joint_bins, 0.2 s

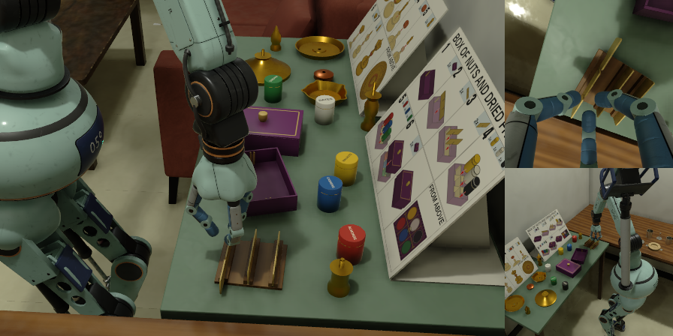R joints 35 36 108 7 31 -37, 373 -283 861, 0 -1 -100, 100 -8 0, 19, tips 0 -20 145, 14 8 145, -14 8 145. Torso joints 288. Base. Camera 460 -941 1476, -6 80 -60, 100 7 0

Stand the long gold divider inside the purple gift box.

128 129 127 128 128 128 50 128 128 128 128 128 128 128 128 128 128 128 128 128
